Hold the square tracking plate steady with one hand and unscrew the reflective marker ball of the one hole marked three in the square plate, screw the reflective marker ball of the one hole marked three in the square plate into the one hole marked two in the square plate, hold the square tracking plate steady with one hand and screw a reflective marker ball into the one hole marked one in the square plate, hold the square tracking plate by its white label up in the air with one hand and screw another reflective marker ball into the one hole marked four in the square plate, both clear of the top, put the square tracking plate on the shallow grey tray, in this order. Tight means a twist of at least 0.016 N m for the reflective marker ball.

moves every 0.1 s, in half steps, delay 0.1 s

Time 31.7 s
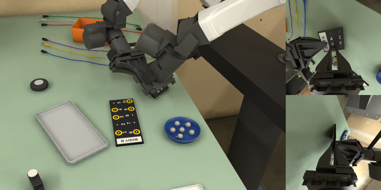C537 R513631447547547425529412463005 L515635438464587534574549453013

L468470496570348450500
L480476498554380462500
L490482502534416474500
L494482504
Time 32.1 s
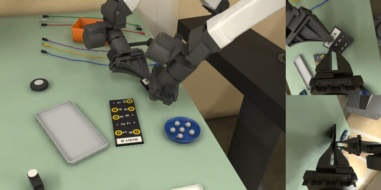C537 R513631447547547425529412463005 L515635439464586535593533515013

L494482502
hold
hold
L504502488482532514511
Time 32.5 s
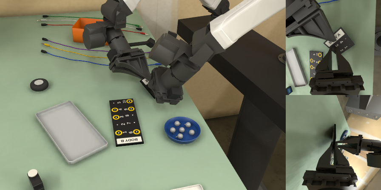C537 R513631447547547425529412463005 L515636439464587535592528526013

L514520480464574524500
L518524476450614538500
L518522478440642548500
L516524482436656552500
